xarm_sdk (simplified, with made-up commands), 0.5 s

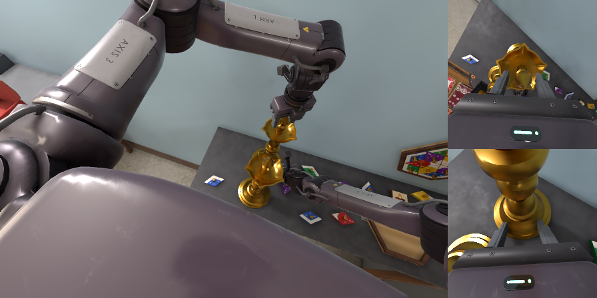R 515 -10 32, 44 47 -76, 73 -68 0, 60. L 546 25 310, 12 3 -99, 66 -75 6, 54. Base. Camera 113 29 817, 43 22 -88, 45 -89 0
right.set_servo_cartesian([514.6, -10.2, 31.5, 179.7, -40.3, 47.5])
right.set_gripper_position(466)
left.set_servo_cartesian([545.6, 25.2, 310.1, 176.8, -6.3, 41.8])
left.set_gripper_position(421)
base.move(0.0, 0.0, 0.0)

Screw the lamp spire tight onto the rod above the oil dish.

right.set_servo_cartesian([514.7, -11.0, 26.7, 180.0, -39.9, 47.3])
left.set_servo_cartesian([548.3, 24.0, 310.7, 180.0, -0.1, 59.6])
base.move(0.0, -0.2, 0.0)
